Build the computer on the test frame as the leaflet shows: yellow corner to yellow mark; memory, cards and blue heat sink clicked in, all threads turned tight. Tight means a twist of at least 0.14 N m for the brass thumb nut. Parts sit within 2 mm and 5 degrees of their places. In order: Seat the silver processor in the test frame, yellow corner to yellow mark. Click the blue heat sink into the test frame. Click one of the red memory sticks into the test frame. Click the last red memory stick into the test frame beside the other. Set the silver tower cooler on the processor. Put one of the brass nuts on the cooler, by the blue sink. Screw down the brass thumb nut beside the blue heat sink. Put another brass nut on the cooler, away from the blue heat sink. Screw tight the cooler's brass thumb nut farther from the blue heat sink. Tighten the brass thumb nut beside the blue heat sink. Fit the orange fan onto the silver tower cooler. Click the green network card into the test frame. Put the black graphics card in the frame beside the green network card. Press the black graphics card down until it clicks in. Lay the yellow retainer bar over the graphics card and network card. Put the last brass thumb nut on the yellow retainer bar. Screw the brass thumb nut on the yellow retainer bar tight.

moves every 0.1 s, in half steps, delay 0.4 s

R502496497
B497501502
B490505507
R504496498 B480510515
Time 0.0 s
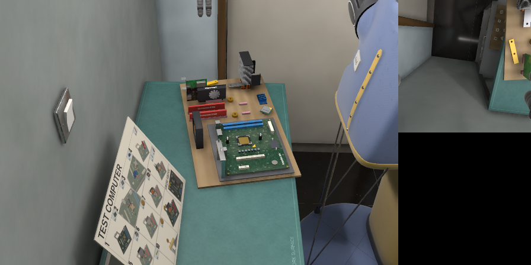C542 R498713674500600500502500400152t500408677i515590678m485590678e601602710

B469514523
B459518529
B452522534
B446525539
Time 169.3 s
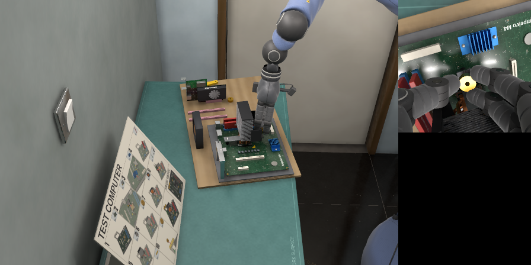C542 R545765550489598482483480403009t500483676i515516678m485514678e614660655

hold
R501502498
R502506497
R502508497
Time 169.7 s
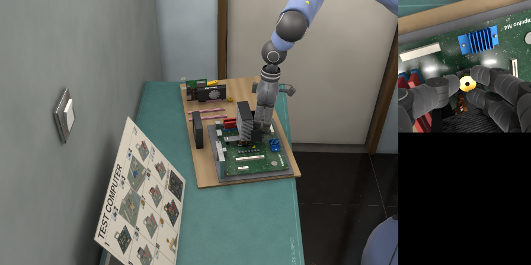C542 R545766550489598482482480404009t500483676i515516678m485514678e614660655

R501506498
hold
R503500500
hold
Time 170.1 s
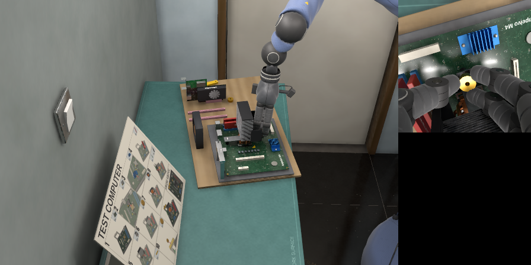C542 R545767549489598482482480404009t500483676i515516678m485514678e614661655

hold
R501498498i500491497m500493498
hold
hold
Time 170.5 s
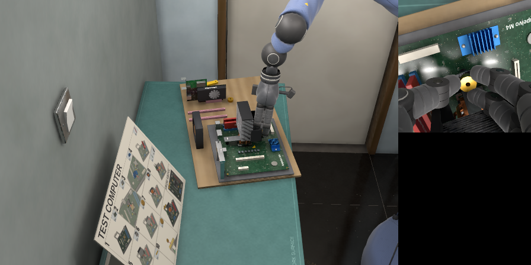C542 R545767549489598482482480404009t500484676i515516678m485514678e613662655

hold
hold
hold
Rt500504499i500495499m500496499
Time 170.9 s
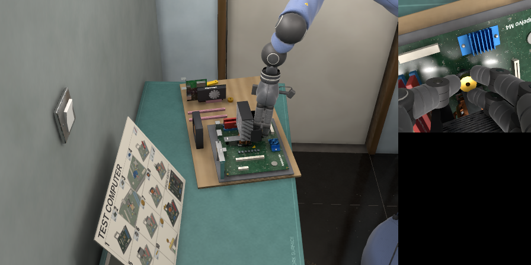C542 R545767549489598482482480404009t500484676i515516678m485514678e613662655

Rt500501500i500499500m500499500
Rt500499500i500501500m500501500
Rt500497500i500502500m500503500
Ri500502499
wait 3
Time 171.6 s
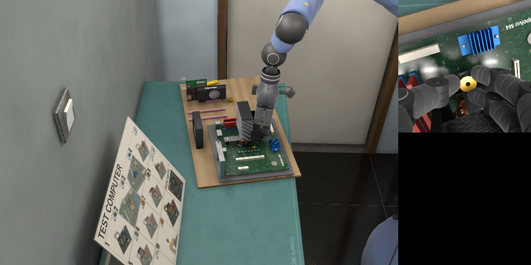C542 R545767549489598482482480404012t500483676i515518678m485516679e613662655

hold
Rm500500499
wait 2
R512480504
R521462508
R527452510i500499500
R525454506m500501500
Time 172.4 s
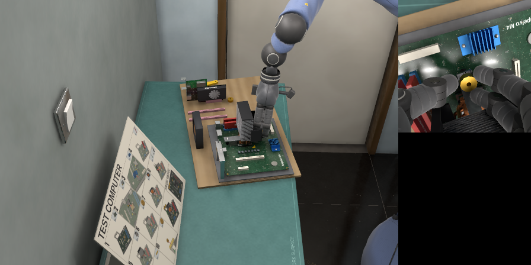C542 R545767549489598482482480404016t500481676i515520678m485518678e613662655

R516462502t500499500
R506472499
R501484498
Ri500501500
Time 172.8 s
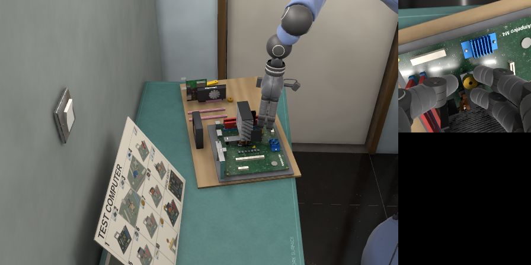C542 R549760551489598482482480404016t500481676i515519678m485518678e617659657

hold
hold
R501482498t500491500i500509500m500509500e505488494
R502464497t500482500i500517500m500517500
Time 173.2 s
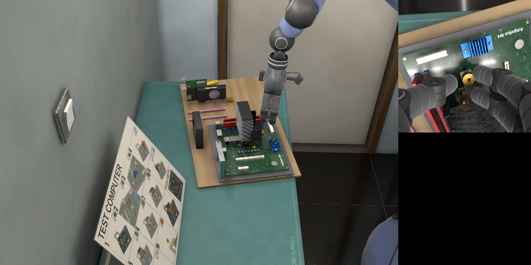C542 R550756552489598482482480404017t500480676i515519678m485519678e619656658

R502444494502502501500t500475500i500524500m500524500
R500434490503506502500t500473500i500527500m500527500
R497434480508516506500t500473500i500528500m500528500
R495444466514524508500t500477500i500524500m500525500e504450434
R493464455519532511500m500516500e500440404
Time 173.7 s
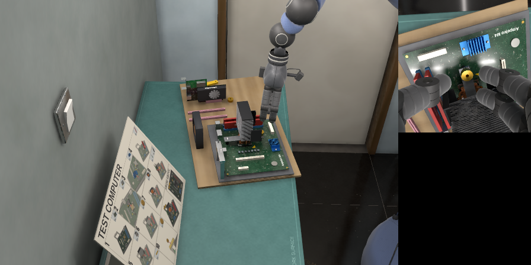C542 R550749551489598482481481404048t500464677i515534678m485534678e621652657

R489482450521536512500e503432379
R489500450522536511500e501438368
R491514454522534511500e502448361
R491536461519530508500e490476380
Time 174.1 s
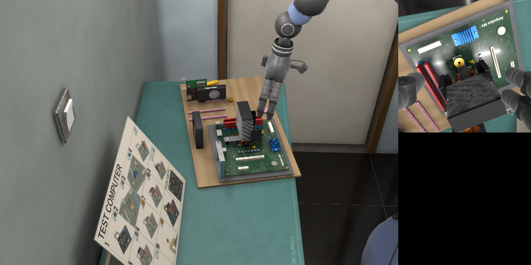C542 R549739547483598491470486406103t500436677i515562678m485562678e622645649

R495554469514524505500e475506408
R497568483508514503500e466528448
R500574493503506502500e464536479
R500572497
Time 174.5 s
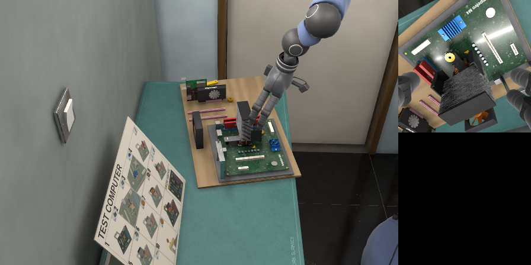C542 R546740538476596511447497415111t500433677i515566678m485566678e623632622

R498564496
R494554495
R489540495
R488526496
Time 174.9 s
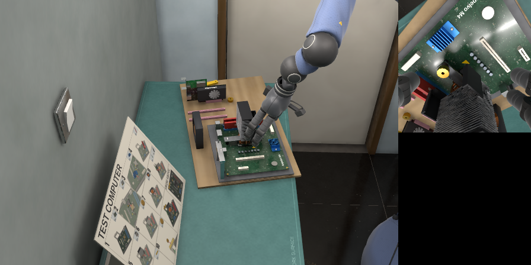C542 R545755535476595519439500421111t500432677i515566678m485566678e617635609

R491516499
R496508499
R500500497e500500493
Re502498494
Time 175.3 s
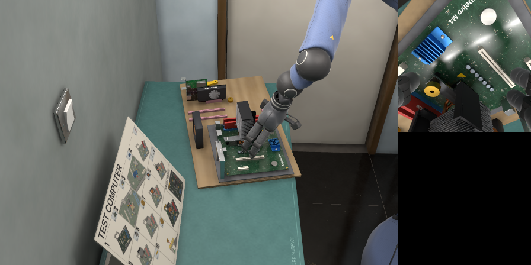C542 R543766534476595518439500421111t500432677i515566678m485566678e611642608

hold
R500498500
R487498518502500501500
R471496536502498501500
